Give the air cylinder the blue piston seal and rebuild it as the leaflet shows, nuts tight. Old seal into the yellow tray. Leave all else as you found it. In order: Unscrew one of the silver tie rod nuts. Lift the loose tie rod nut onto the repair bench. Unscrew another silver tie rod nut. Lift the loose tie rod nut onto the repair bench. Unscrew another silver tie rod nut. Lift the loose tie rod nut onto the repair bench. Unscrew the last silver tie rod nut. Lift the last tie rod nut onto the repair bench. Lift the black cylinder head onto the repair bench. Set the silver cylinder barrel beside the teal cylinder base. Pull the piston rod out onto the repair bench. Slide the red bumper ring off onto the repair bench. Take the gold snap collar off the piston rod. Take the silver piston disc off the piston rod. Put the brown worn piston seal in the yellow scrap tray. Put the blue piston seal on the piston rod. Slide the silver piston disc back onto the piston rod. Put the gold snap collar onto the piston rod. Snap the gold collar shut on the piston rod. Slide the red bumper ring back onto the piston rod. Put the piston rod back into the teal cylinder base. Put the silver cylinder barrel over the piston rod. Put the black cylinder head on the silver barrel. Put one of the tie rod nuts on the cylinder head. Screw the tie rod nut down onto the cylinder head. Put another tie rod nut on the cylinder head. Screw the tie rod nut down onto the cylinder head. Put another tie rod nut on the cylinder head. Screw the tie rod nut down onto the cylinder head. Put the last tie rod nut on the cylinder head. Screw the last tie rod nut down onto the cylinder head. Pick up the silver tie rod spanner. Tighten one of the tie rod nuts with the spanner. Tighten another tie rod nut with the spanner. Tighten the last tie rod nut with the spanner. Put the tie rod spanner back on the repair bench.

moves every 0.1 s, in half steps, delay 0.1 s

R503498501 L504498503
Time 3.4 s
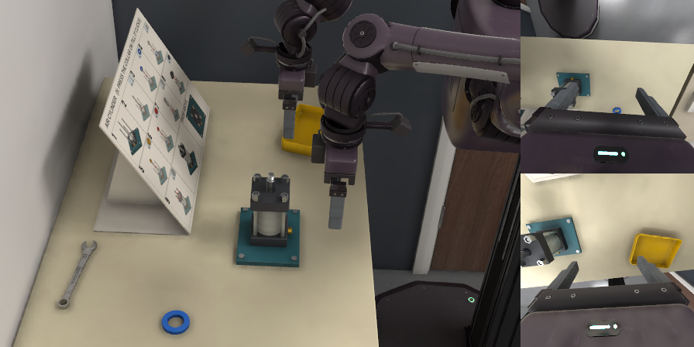C540 R521744578500600500510500600110e575640629 L536724495500600500491500400110e609645474

R503494501 L503494501
R502486504e496490497 L501484502e496486500
R502474504e496476497 L502472504e496472500
R504462503e496466497 L504462503e496462500
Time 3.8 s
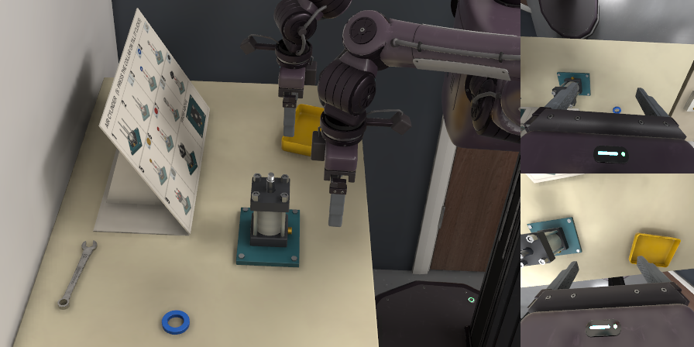C540 R521742578500600500510500600110e575639629 L536721495500600500491500400110e609644474

R504452503e501460497 L504452503e496458502
R503448501e501458497 L503448501e497456504
R501452502e499460498 L503452501e497456504
R501456502e498462496 L504458503e495458503
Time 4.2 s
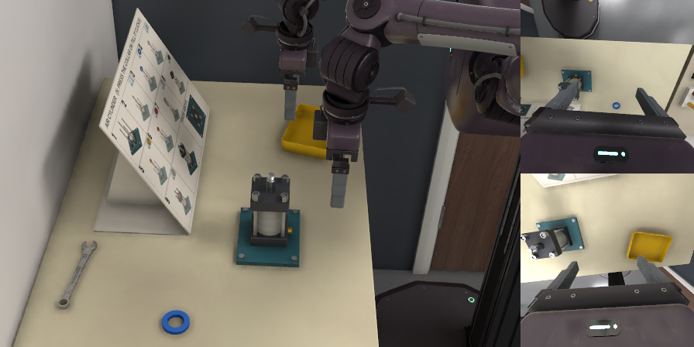C540 R521732578500600500509500600110e576629629 L536711495500600500491500400110e609635474

R502462504e496464497 L502462504e494460501
R504462503e496464497 L503462501e496460500
R504460503e496462497 L503458501e496460500
R503458501e496462497 L504458503e496460500
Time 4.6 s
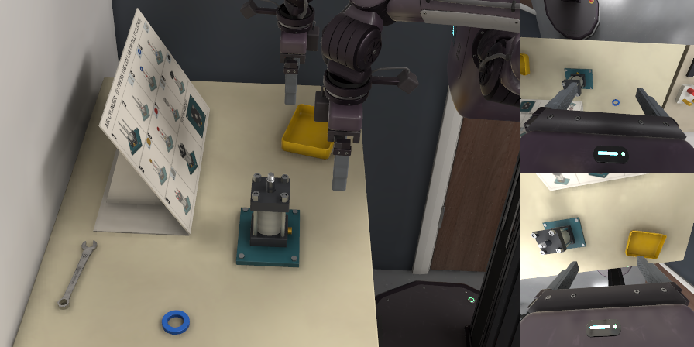C540 R521723578500600500510500600110e576621629 L536702495500600500491500400110e609626475

R503460501e496464497 L504460503e496460500
R504462503e496464497 L504460503e494460501
R502460504e498462496 L502458504e494460501
R501460502e498462496 L502460504e494460501
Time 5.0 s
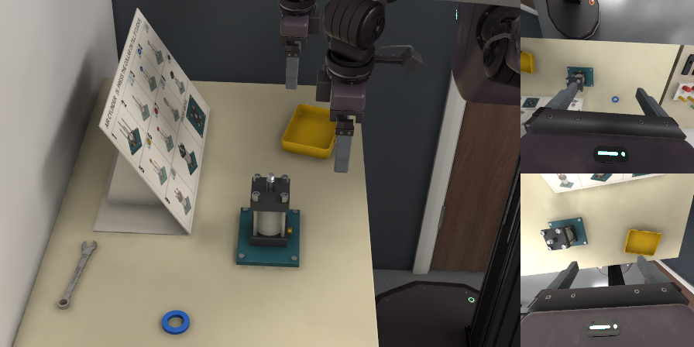C540 R521714578500600500510500600110e576612629 L536693495500600500491500400110e609617475

R503460501e496464497 L503460501e496460500
R504464503e494464497 L503464501e495462498
R504472503e491468496 L504472503e493466495
Re493484495 L504486503e494480497
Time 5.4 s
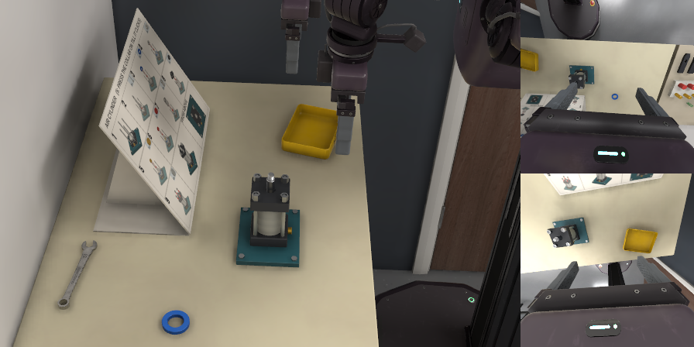C540 R521706578500600500510500600110e576603629 L536685495500600500491500400110e609608474

hold
hold
hold
hold
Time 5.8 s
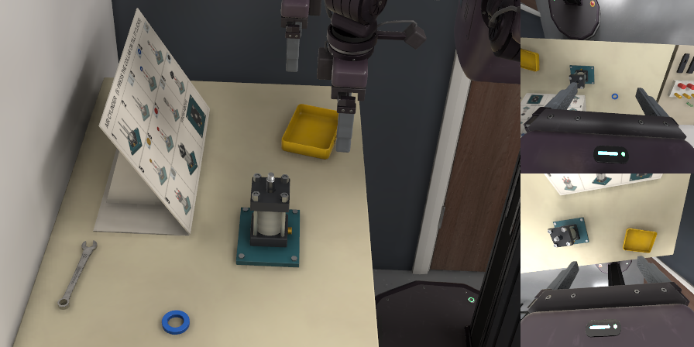C540 R521706578500600500510500600110e575601629 L536685495500600500491500400110e609606474

R504476503
R504462503
R503472501
R504490503
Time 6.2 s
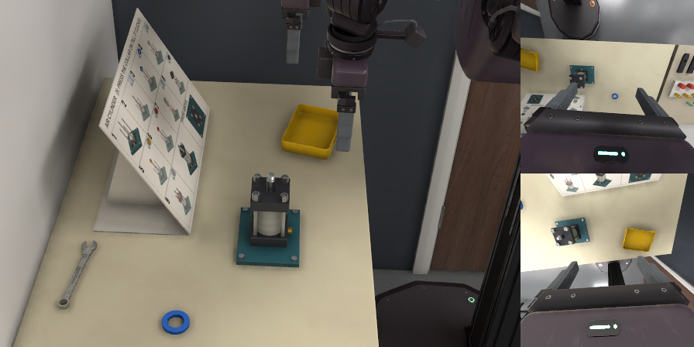C540 R521701578500600500509500600110e577599629 L536685495500600500491500400110e609606474

hold
hold
hold
hold
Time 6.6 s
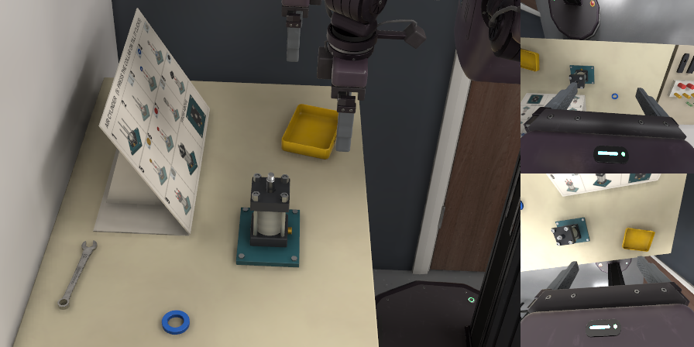C540 R521700578500600500510500600110e577599629 L536685495500600500491500400110e609606474

hold
R505496504
R505496504
hold
hold
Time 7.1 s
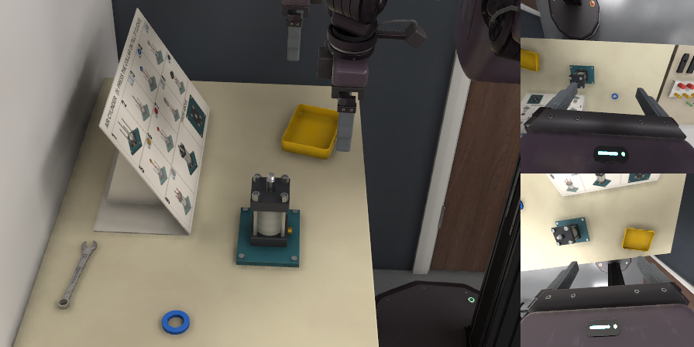C540 R521700579500600500510500600110e578599630 L536685495500600500491500400110e609606474

hold
B505507504
B514517511
B521526516
B522526516
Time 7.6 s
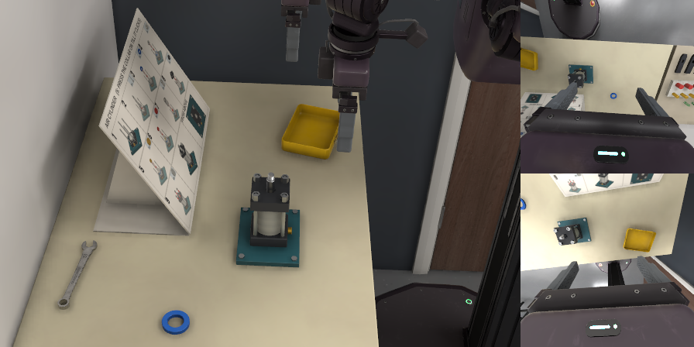C540 R520699575500600500508500600110e574599626 L536684492500600500492500400110e607606471

B515518511
hold
hold
hold
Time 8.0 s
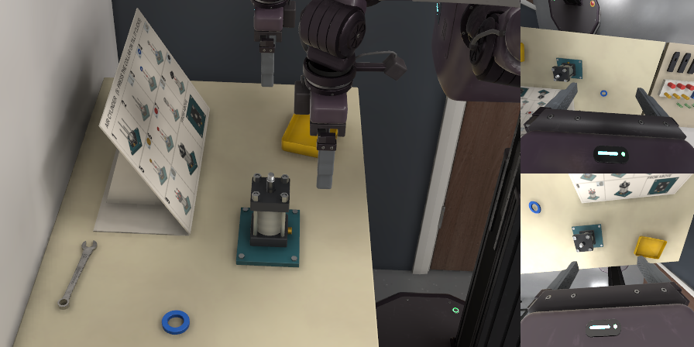C540 R509701559501600501504499600110e565599616 L527687476501600501496501400110e604606462

hold
hold
hold
hold
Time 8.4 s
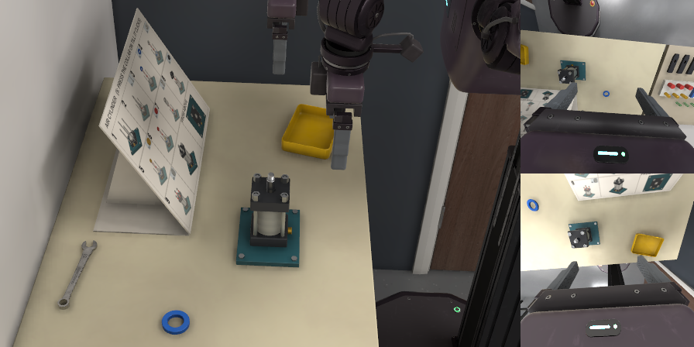C540 R513699565500600500505500600110e566599617 L532684482500600500495500400110e604606463

hold
hold
hold
R507516530500528500490 L506496506
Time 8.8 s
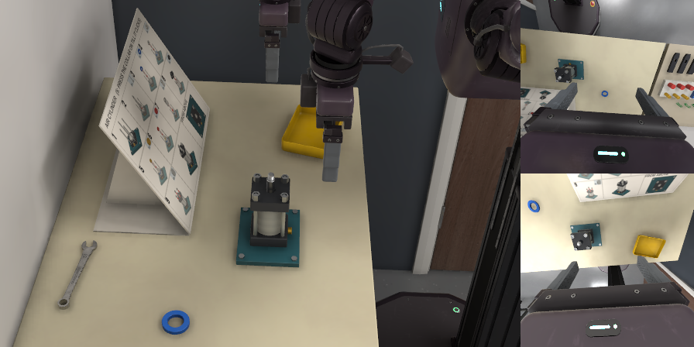C540 R511700562501600501505499600110e566599617 L530685479501600500495501400110e604606463

R503538553500554500483
R500552572500556500500
R502558585500548500477
R509560590500540500500e474524566
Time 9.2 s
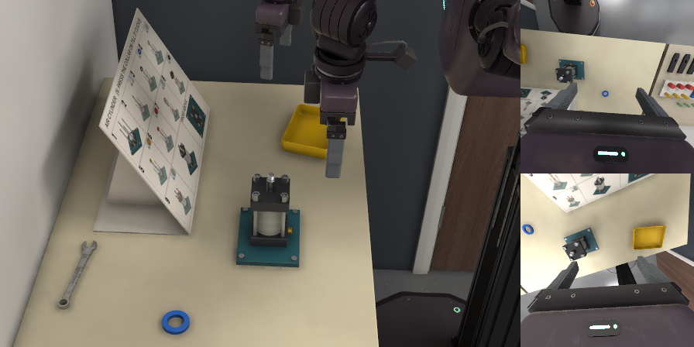C540 R512707573500600500535500594110e562600625 L530685480500600500495500400110e604606463

R513558593500534500481e466538581
R513560593500532500500e463552592
R508560593501530502496e466564595 L504498503
R506560592501530502500e476572596
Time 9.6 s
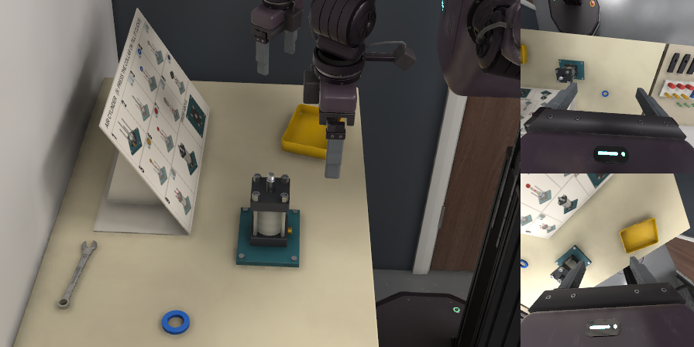C540 R514721593501600500560500580082e556608643 L530685480500600500495500400110e604606463

R508560591500530500495e487578595
R508562593500528500500e497582592
R508560591501528502496e507584587
R509560590501530502500e518588581
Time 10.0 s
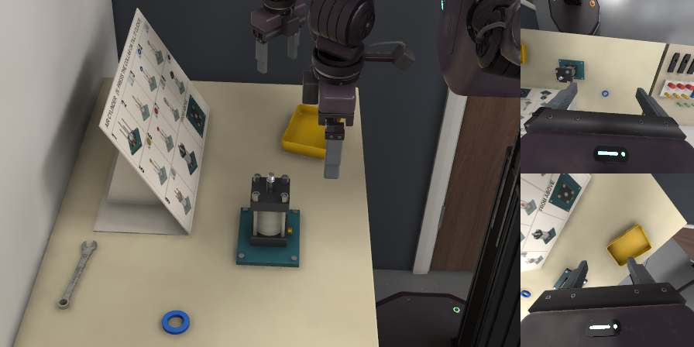C540 R515735613500600499577500564073e553625665 L530685480500600500495500400110e604606463

R508560593500530500500e528586574
R508560591500532500500e533578562
R508560591500534500500e535566549
R508560591501538502500e538558541
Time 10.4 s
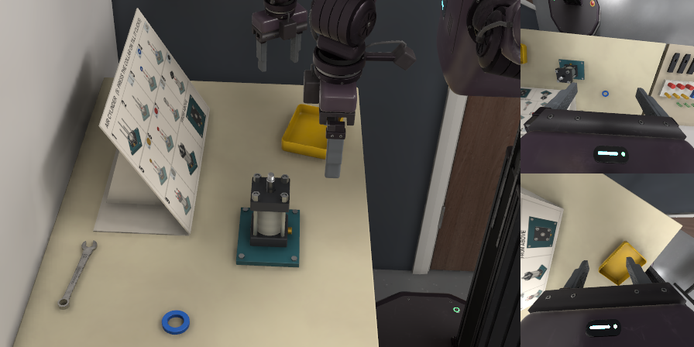C540 R516749633500600499590500544069e560644682 L530685480500600500495500400110e604606463

R507558587501542502500e540552538
R506550576500552500500e536554529
R505540561500558500500
R505522536501538502500
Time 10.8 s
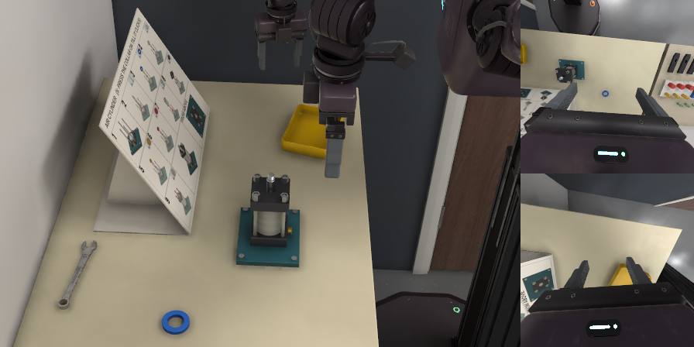C540 R517762652500600500599500512069e569656691 L530685480500600500495500400110e604606463

hold
R501498497
hold
hold
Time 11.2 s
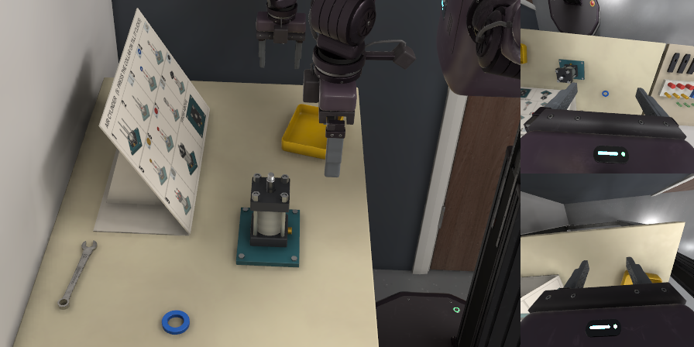C540 R518765657500600500600500495069e571658693 L530685480500600500495500400110e604606463

hold
R501498497
R500498496
hold
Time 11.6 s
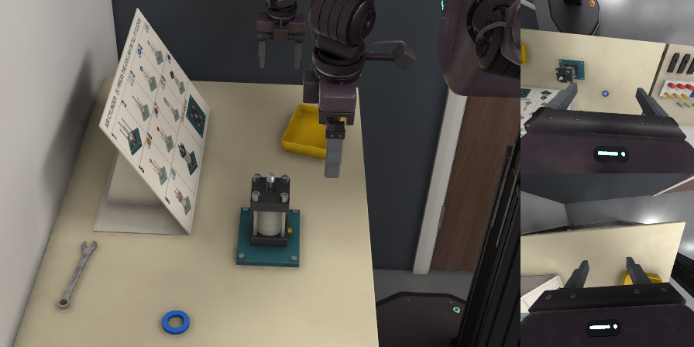C540 R518765657500600500600500495069e571658692 L530685480500600500495500400110e604606463

hold
hold
hold
L503500496503502501500
L504504491505504502500
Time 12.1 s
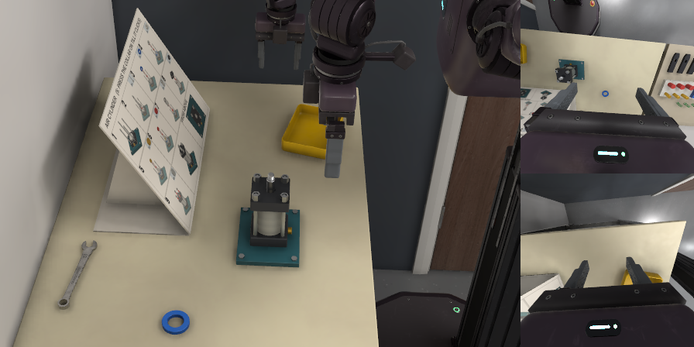C540 R517765656500600500600500496069e571658692 L530685480500600500495500400110e604606463

L505508488506506503500
L505512484507508505500
L505516484510512506500e512530471
L505522484514514509500e514538466
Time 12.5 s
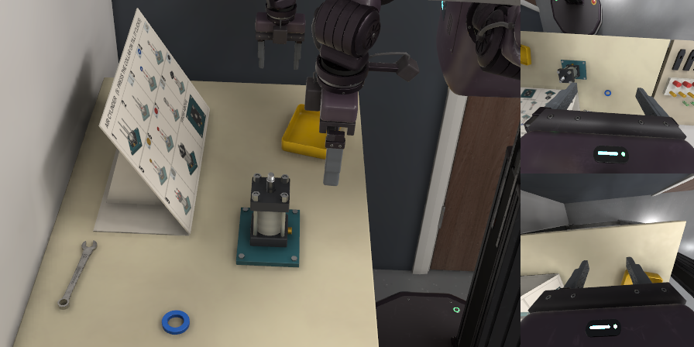C540 R517765656500600500600500496069e571658692 L530687478498600505491505401110e607609460

L503528485516518509500e515544465
L503534489516522509500e513554464
L501542497517526511500e510560463
L498548508518532513500e504568461
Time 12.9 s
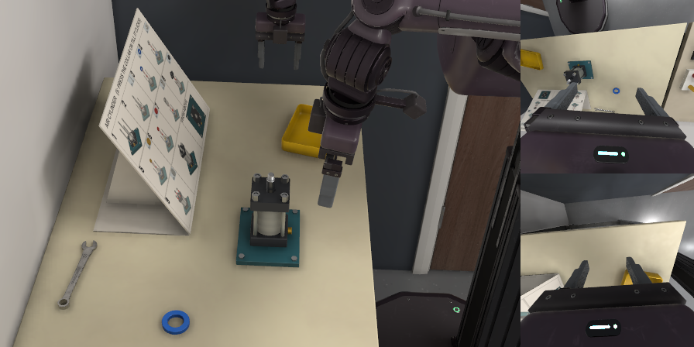C540 R517765656500600500600500496069e571658692 L531693475493598518476516404110e611620452

L494552519519536515500e497576461
L492556532518542517500e490580464
L489558547517546520500e480582470
L485558562517552520500e465584473
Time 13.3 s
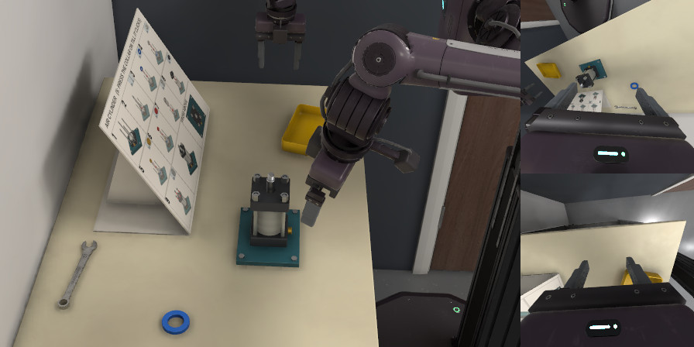C540 R517764656500600500600500496069e571658692 L529705479489593535449525418110e611636444

L481556576515556524500e453584480
L481552587513560525500e441580486
L483546595510566527500e430568492
L487542600506568528500e422560503
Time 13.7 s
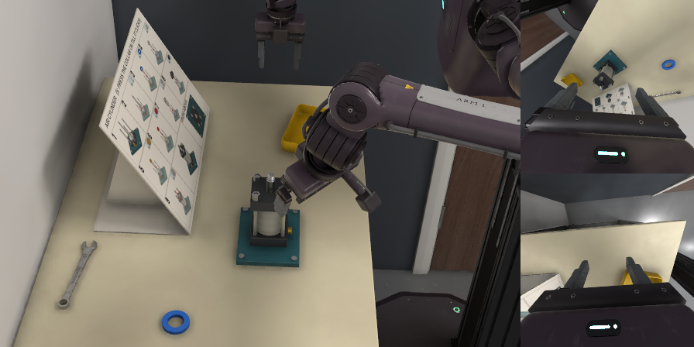C540 R517764656500600500600500496069e571658692 L524717495492586550415521451110e602653439

L491538602504570529500e416554508
L496532599501574531500e411536516
L500528593497576533500e410512523
L502526585493576533500e408504531
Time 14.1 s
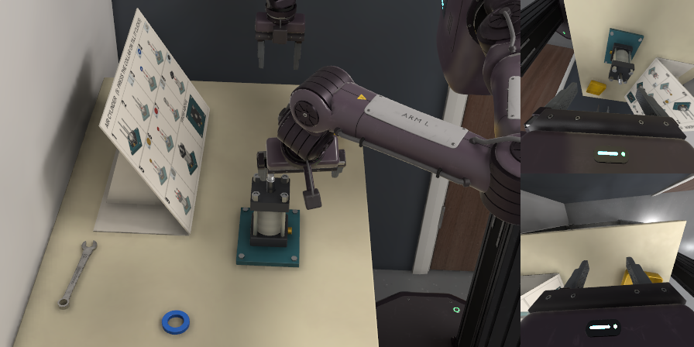C540 R517765656500600500600500496069e571658692 L522727517503584555400501503110e585664441

L504526572490574532500e412490535
L507526555486572530500e417480540
L504522538484568529500e424472540
L504522525483566527500e434462542
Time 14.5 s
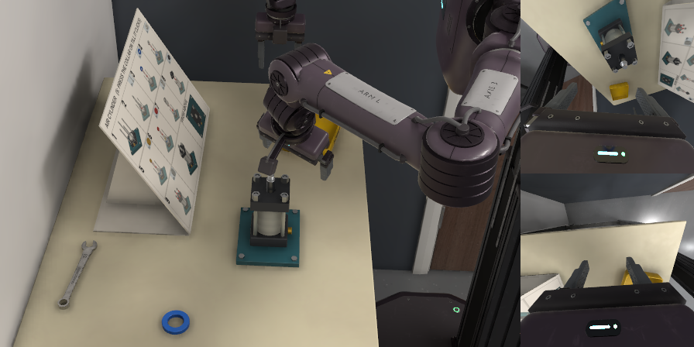C540 R517765656500600500600500496069e571658692 L522733533511589544421481558110e566662448

L501520511482562525500e445458541
L496516497480556522500e454456540
L493514490479550520500e459456542
L489510483478544518500e465458541
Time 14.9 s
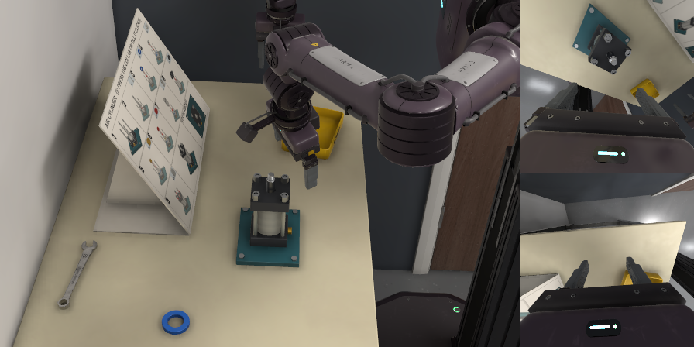C540 R517765656500600500600500496069e571658692 L521737536510596525461480590110e553653457

L489506479479540516500e472458537
L490504476481534512500e480462531
L489500479484526508500e483470527
L491498482488520507500e487478523
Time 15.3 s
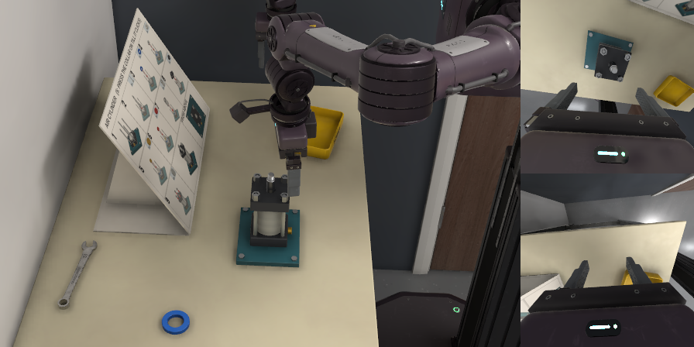C540 R517765656500600500600500496069e571658692 L518739532503600508493493600110e548644465

L494500485491514505500e492484515
L497500490495508503500e493492513
hold
hold
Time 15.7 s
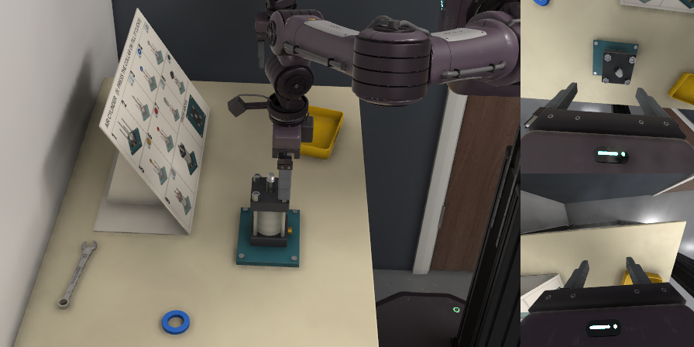C540 R517765656500600500600500496069e571658692 L516739529500600500505500600110e546640468

hold
hold
hold
L505498497
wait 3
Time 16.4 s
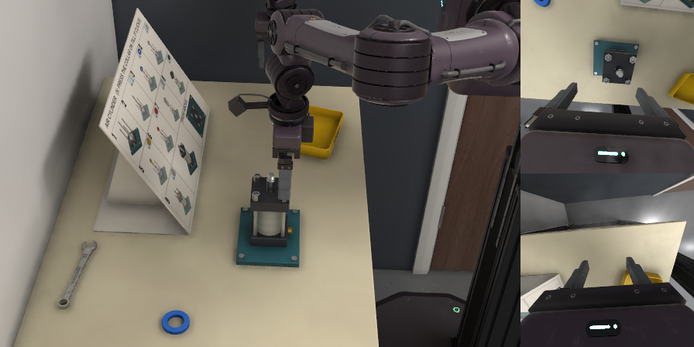C540 R517765656500600500600500496069e571658692 L517739529500600500505500600110e546640468

L504500498500544500473
L504502498500586500460
L502502499500600500460e497484511
L501502497500602500460
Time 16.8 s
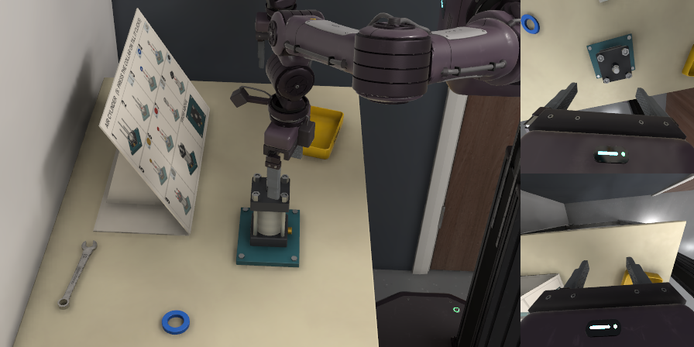C540 R517765656500600500600500496069e571658692 L517740529500600500545500589110e546640468

L503502496501602502500
L504502498500602500460
L503502496500600500460
L501502497500600500460e497514495
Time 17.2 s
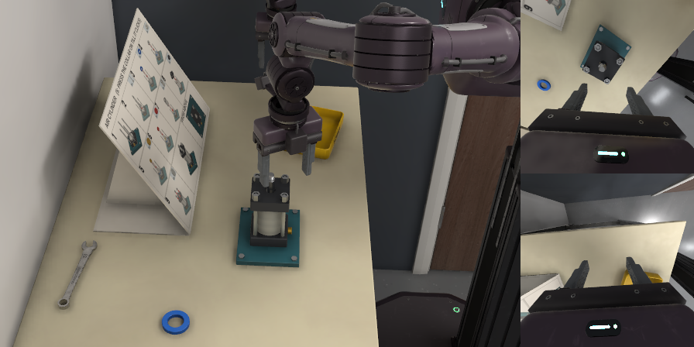C540 R517765656500600500600500496069e571658692 L517740528500600500595500531070e546637469

L504504498500602500460
L504506498500596500460
L503510496500574500460
L502518499502546499472
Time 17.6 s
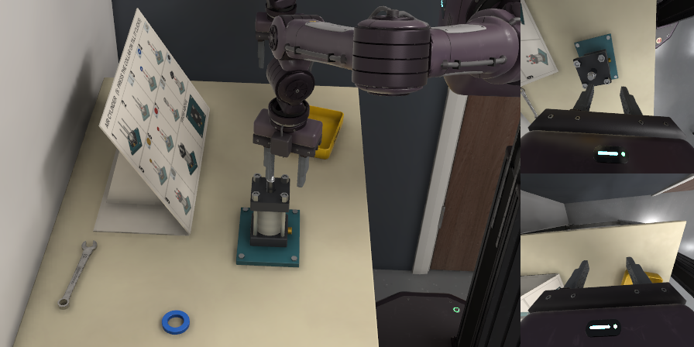C540 R517765656500600500600500496069e571658692 L517742528500600500591500459041e546638469

L502528499500522500500e489526501
L502536499e487534500
L504540498e487526505
L504536498500500500479
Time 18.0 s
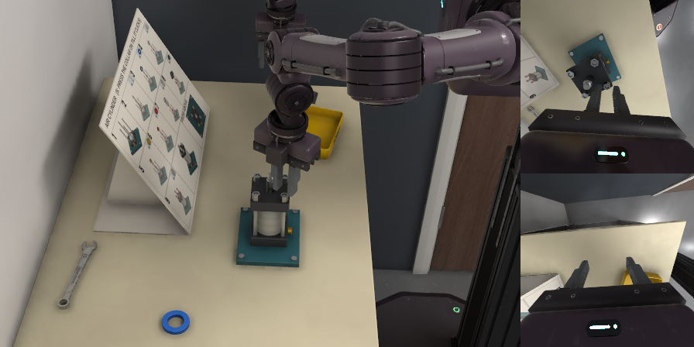C540 R517764656500600500600500496069e571658692 L517749528500600500584500446021e544642469

L502520499
L502502499500500500508
hold
L502500499
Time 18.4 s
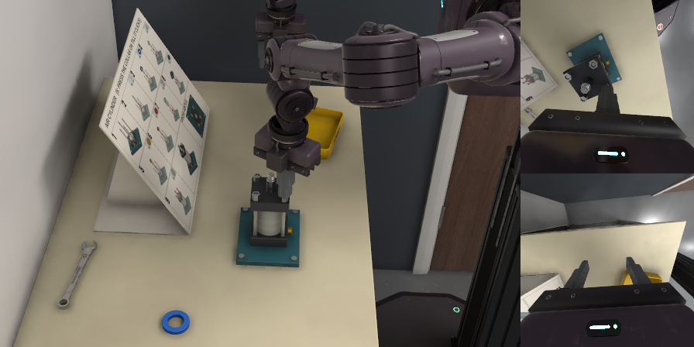C540 R517765656500600500600500496069e571658692 L517751528500600500584500446000e544643470

hold
hold
L499496498500500500508
L499492498501500502500
